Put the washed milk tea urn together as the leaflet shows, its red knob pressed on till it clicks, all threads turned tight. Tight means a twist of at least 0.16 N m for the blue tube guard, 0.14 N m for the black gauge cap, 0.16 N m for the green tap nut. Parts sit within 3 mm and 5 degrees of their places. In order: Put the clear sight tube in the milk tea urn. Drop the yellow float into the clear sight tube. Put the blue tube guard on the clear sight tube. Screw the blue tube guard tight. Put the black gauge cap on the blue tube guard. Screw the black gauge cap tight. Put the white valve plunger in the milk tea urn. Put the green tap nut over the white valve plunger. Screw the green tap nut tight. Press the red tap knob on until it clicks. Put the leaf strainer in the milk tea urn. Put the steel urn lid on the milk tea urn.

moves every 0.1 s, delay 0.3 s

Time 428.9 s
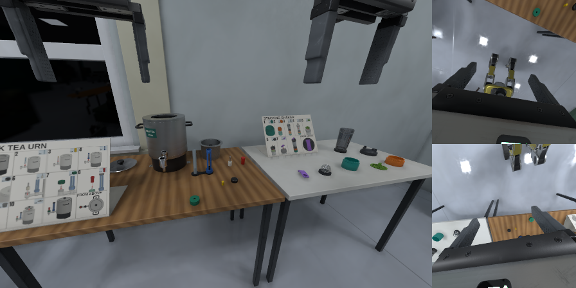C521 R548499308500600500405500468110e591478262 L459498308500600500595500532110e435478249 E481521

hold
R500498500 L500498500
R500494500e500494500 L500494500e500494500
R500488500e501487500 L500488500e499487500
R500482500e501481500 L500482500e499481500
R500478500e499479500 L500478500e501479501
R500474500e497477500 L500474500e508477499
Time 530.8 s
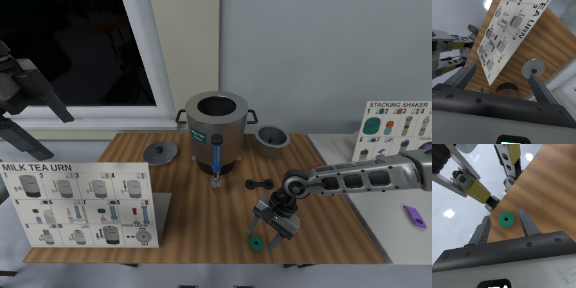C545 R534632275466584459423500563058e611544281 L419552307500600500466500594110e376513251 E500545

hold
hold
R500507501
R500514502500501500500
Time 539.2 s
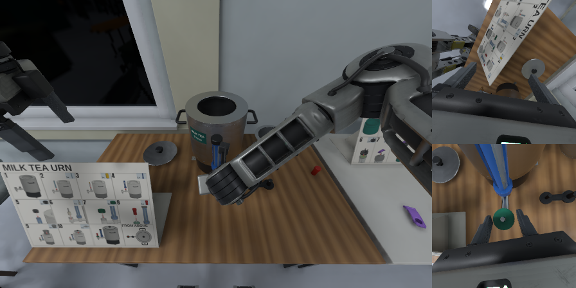C545 R501608313482585550593500535051e569521304 L419552307500600500466500594110e376513251 E500545

R499499499500476501476e513492494
R499500500500489501500
hold
hold
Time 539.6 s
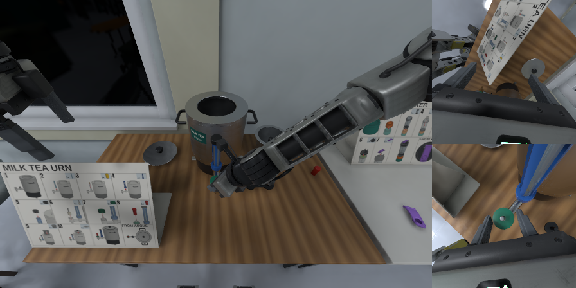C545 R501607312457585531558500582040e579514300 L419552307500600500466500594110e376513251 E500545

R500501500500503500500
R500501501499521500500
R501501502499541500500e487530509
R502501502500553500500e471529513
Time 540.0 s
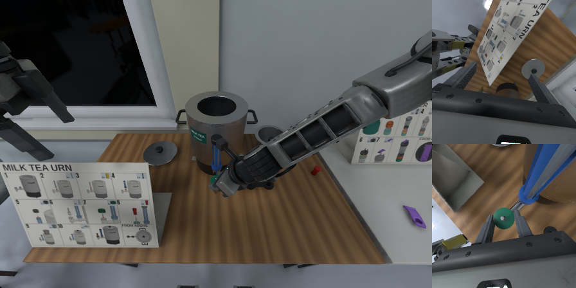C545 R501607312456585530556500583040e579514300 L419552307500600500466500594110e376513251 E500545

R502501502500557500500
R502501502500558500500e456527509
R502501501500557500500
R503501501501557500500e462524501
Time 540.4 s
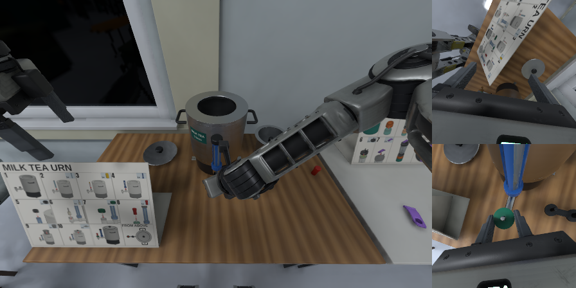C545 R501608313482585549594500535040e573523304 L419552307500600500466500594110e376513251 E500545

R503501500501557500500
R503501499501557500500
R503501499501555500500e475511496
R502501499501537500500
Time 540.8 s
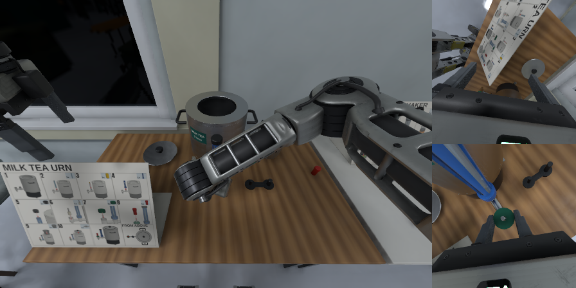C545 R502608313530585543582500443040e552537306 L419552307500600500466500594110e376513251 E500545

R501501499501515500500e493498499
hold
hold
R500500500500500500500
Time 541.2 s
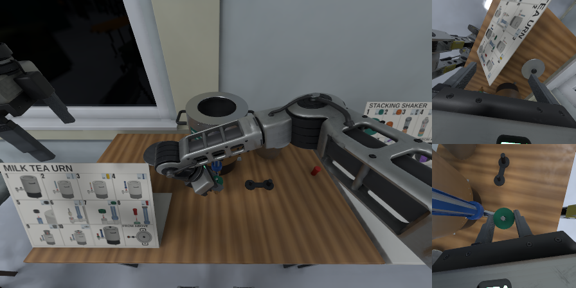C545 R503608312548585521540500408040e545540305 L419553307500600500466500594110e376513251 E500545

hold
hold
hold
R500500500500500500511
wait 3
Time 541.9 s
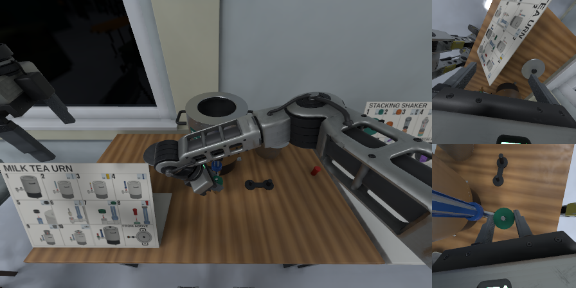C545 R503608312548585521540500408040e545540305 L419553307500600500466500594110e376513251 E500545

hold
R500500501500486500500
R500500502500464500500
R500501502501450500500
R499500501500447500500
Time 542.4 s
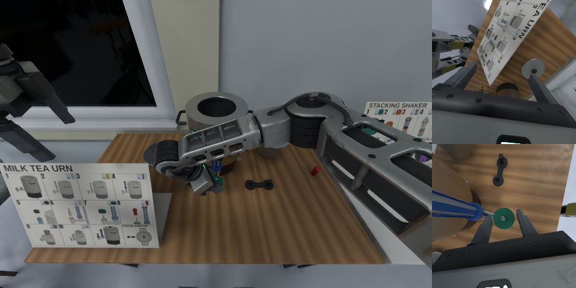C545 R503608312548585522542500409051e545539305 L419553307500600500466500594110e376513251 E500545

R498500501499447500500
R498500501500447500500e532475500
R498500500500447500500
R497500499499447500500
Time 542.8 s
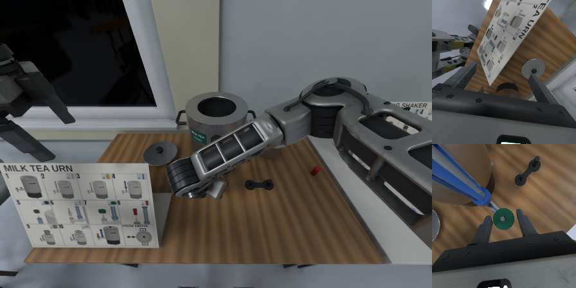C545 R502609313526585546588500452051e552534306 L419553307500600500466500594110e376513251 E500545

R498500499499447500500e542475491
R498500499500447500500
R498500498500456500500
R499500499500471500476
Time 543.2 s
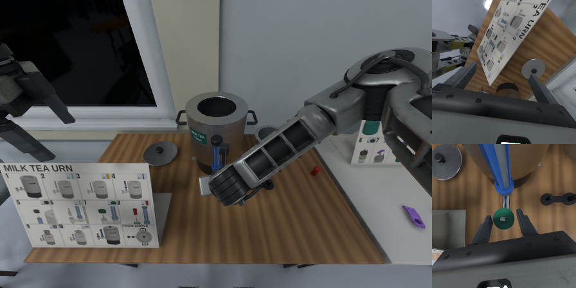C545 R501609313485585550595500530051e568524305 L419553307500600500466500594110e376513251 E500545

R499499500500485500500e508495496
hold
hold
hold
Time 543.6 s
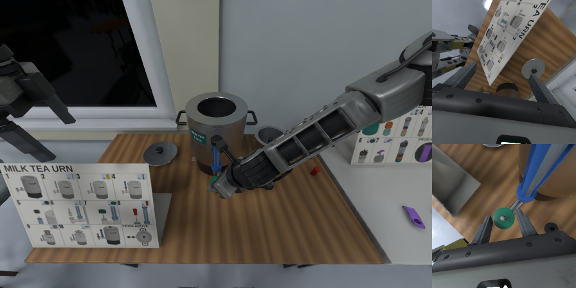C545 R501609312458585532559499581041e578515301 L419553307500600500466500594110e375513251 E500545

R500500501499514500500
R501500501499536500500e492525508
R501500502500551501500e476530512
R502500502500556501500
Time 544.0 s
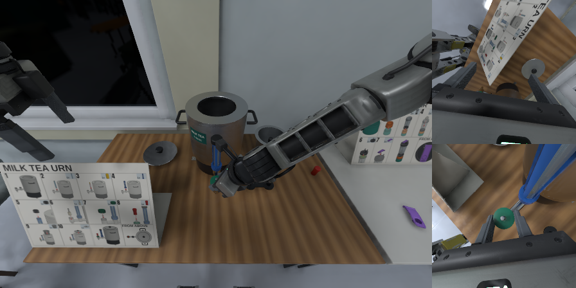C545 R501608312456585530555499583040e580515300 L419552307500600500466500594110e376513251 E500545

R502500502500557501500e458529509
R502500501501557501500
R503500501501557501500e459524501
R503500500501557501500
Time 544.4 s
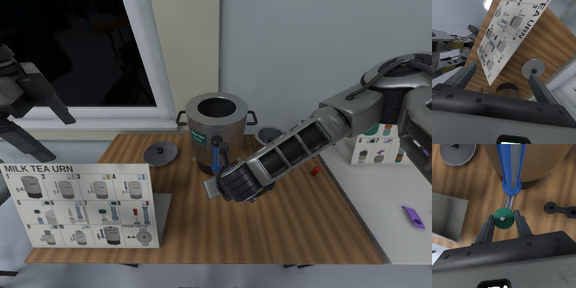C545 R502609313484585550595499531040e571528305 L419553307500600500466500594110e376514251 E500545

R502500500501557500500
R503500499501556500500e475514496
R502500499501543500500e483500498
R501500499501521500500
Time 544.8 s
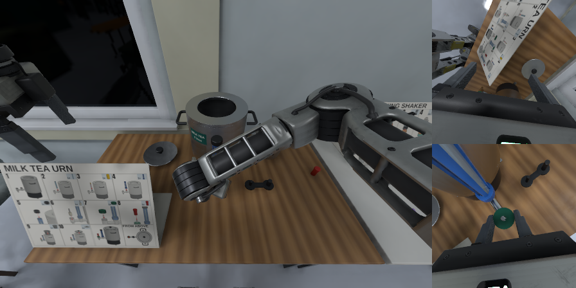C545 R503609312532585541579499439040e550541305 L419553307500600500466500594110e376513251 E500545

R501500500501505500511
hold
hold
R500500500
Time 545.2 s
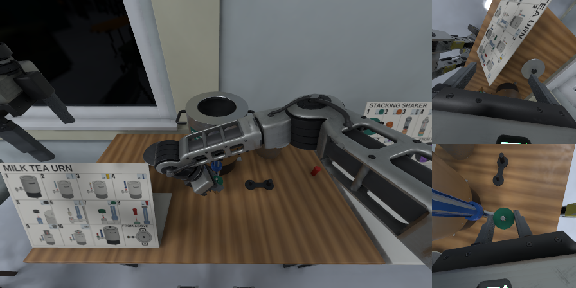C545 R503608312548585520540499408040e546541304 L419553307500600500466500594110e376513251 E500545

R499500501500488500500
R499500502500466500500
R499500502500451500500
R499500501500447500500
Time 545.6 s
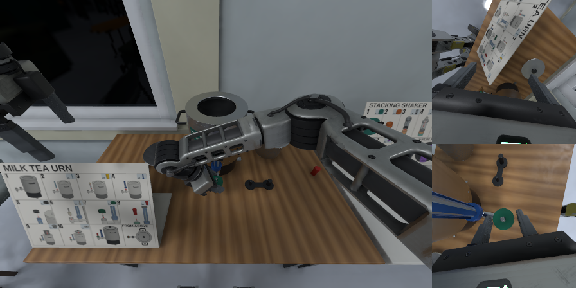C545 R503608312548585522542500409051e546540305 L419553307500600500466500594110e376513251 E500545

R498500501500447500500
R498500500500447500500e534476501
R498500500499447500500
R498500500499447500500e540476494
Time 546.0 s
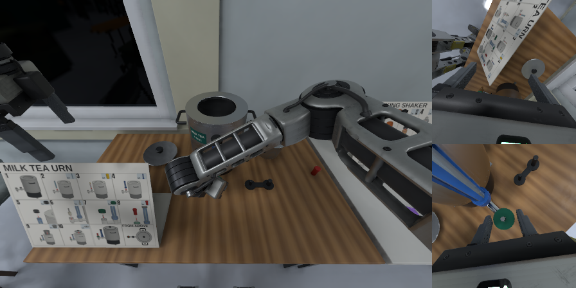C545 R502608313527585546587500450051e552535306 L419553307500600500466500594110e376513251 E500545

R498501499500447500500
R497500498500446500500e536472489
R498499498499455500500
R499499499499470500500e516486493
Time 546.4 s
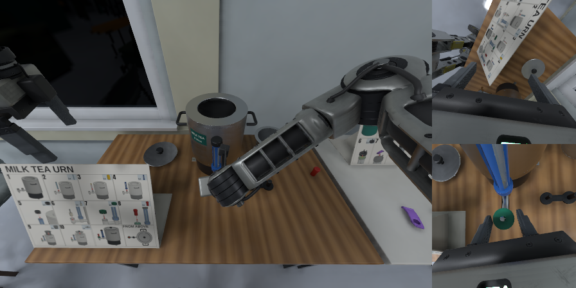C545 R501609313481585549593500537051e573523304 L419553307500600500466500594110e376514251 E500545

R499500500500484501476
R500500500500494501500
hold
R500500500
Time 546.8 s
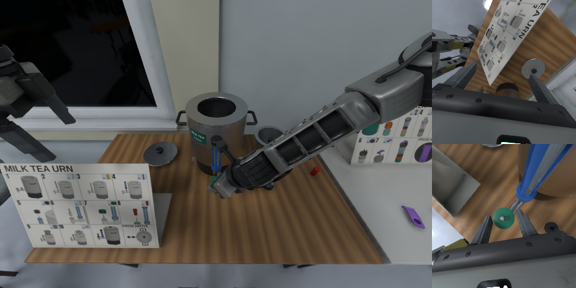C545 R501609312457585530557500582051e580516301 L419553307500600500466500594110e376514251 E500545

R500500500500512500500
R501501501500534499500e491527507
R501501502500550500500e475532511
R502500502500556500500
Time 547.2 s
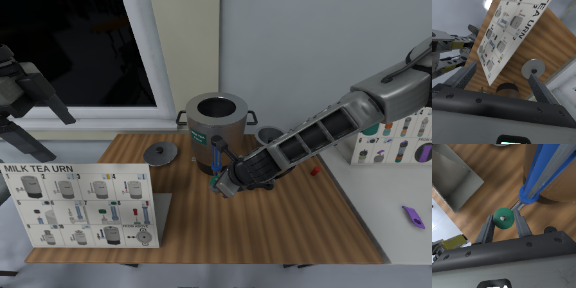C545 R501609312456585530557500582040e581518301 L419553307500600500466500594110e376514251 E500545

R502500501500557500500e456527511
R502500501500557500500
R502500501500557500500e460525502
R503500500501557500500
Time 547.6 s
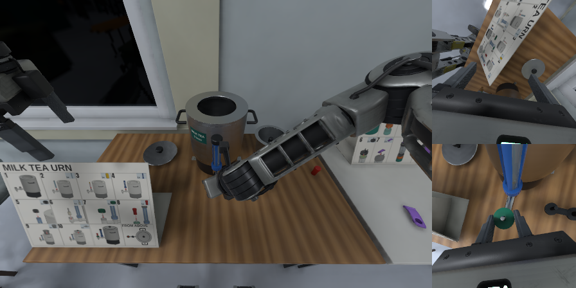C545 R502608313488585551597500523040e567530305 L419552307500600500466500594110e376513251 E500545

R503500499501557500500
R503500499500556500500e472511496
R502500499500545500500e478495498
R501500499501523500500
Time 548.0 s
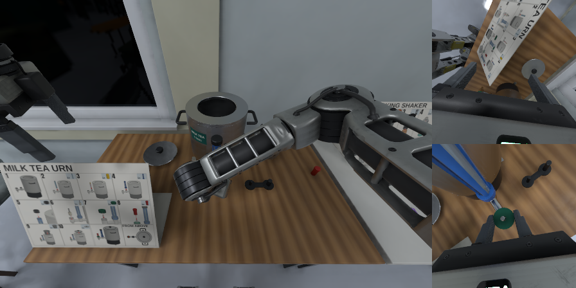C545 R503609312531585542581500441040e551542305 L419553307500600500466500594110e376513251 E500545

hold
hold
R501500500500500500500
hold
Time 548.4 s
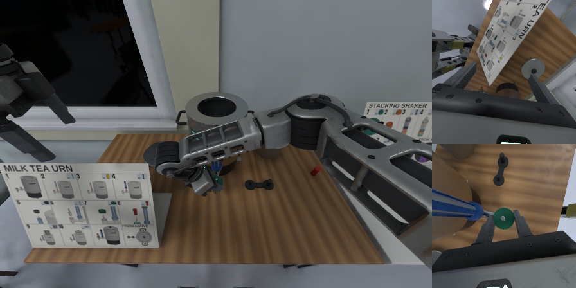C545 R503609312548585521540500408040e545541304 L419553307500600500466500594110e376513251 E500545

hold
R501500500500499500511
hold
hold
hold
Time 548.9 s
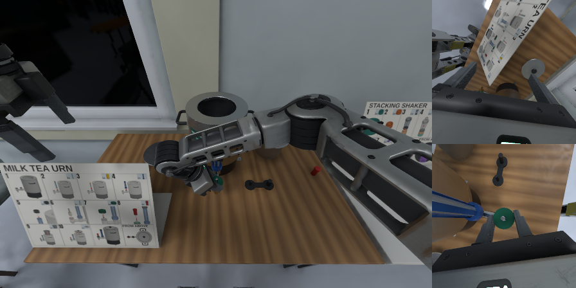C545 R503609312548585520539500408050e545541304 L419553307500600500466500594110e376513251 E500545

R499500501500490500500
R499500502500469500500
R499500502500452500500
R499500501500447500500
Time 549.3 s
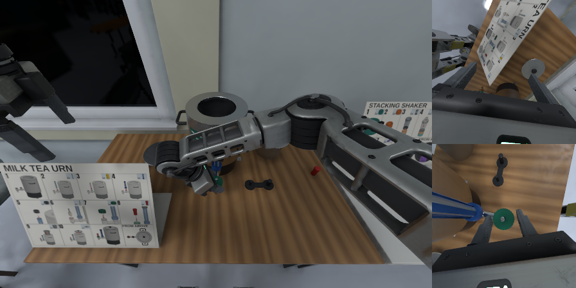C545 R503609312547585523545500411051e546541305 L419553307500600500466500594110e376513251 E500545

R498500501500447500500e526477502
R497500501500447500500
R498500500500447500500e536476498
R498500499499447500500
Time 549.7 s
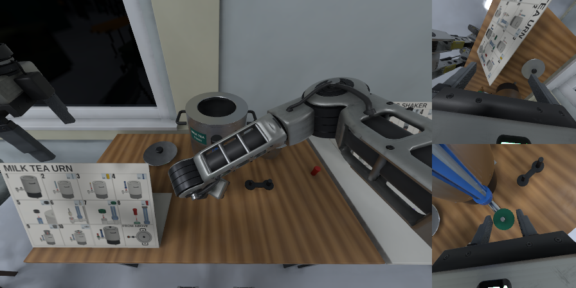C545 R502609313518585550594500466051e555532306 L419553307500600500466500594110e376513251 E500545

R498500499499447500500e540476491
R498500499500446500500
R498500498500453500500
R499499499500468500500
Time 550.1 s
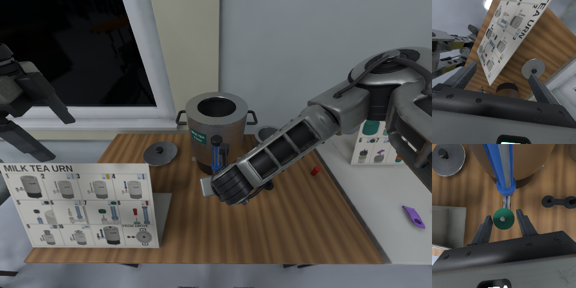C545 R501609313477585547590500544051e571522304 L419553307500600500466500594110e375513251 E500545

R499499500499483500477e508493496
R499500500
R500501500500499501500
hold
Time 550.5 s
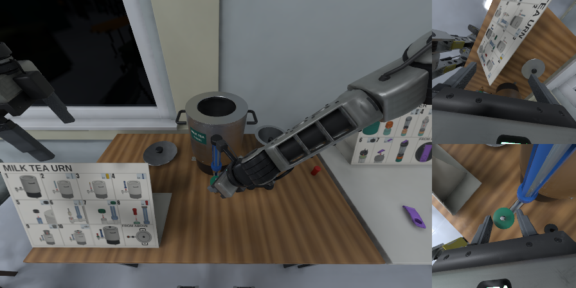C545 R501608312457585530556500583043e580515301 L419552307500600500466500594110e376513251 E500545

R500501501499510500500e498508502
R501501501499532500500e490521507
R501501502500549500500
R502501502500555500500e463531512
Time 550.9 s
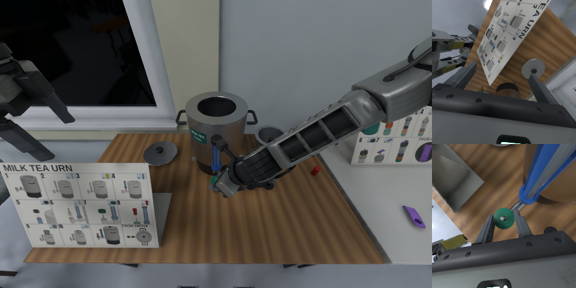C545 R501608312458585532560500580040e580517301 L419553307500600500466500594110e376513251 E500545

R502501502500557500500
R502501501500558500500e454527506
R503501501500557500500
R503501500501557501500
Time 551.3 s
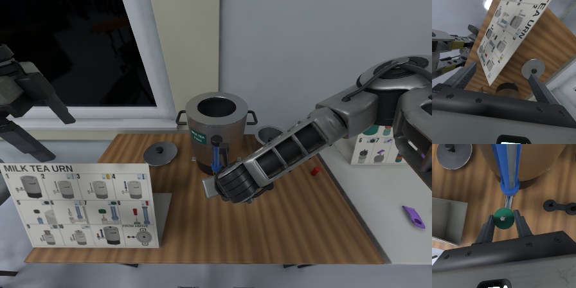C545 R502609313493585552599500515040e567530305 L419553307500600500466500594110e376513251 E500545

R502501499501557500500e470522497
R502501499501557500500e473514496
R502501498501548500500e480505497
R501501499501526500500
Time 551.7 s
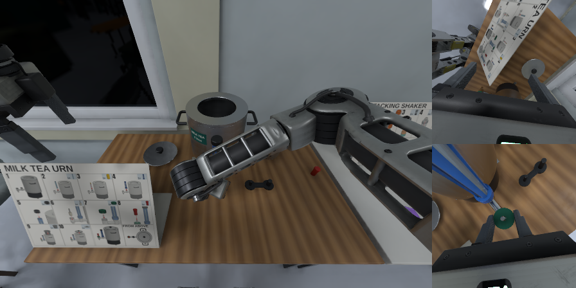C545 R503609312535585539576499435040e551541305 L419553307500600500466500594110e376513251 E500545

R501501500501508500511
hold
hold
R500500500500499500500
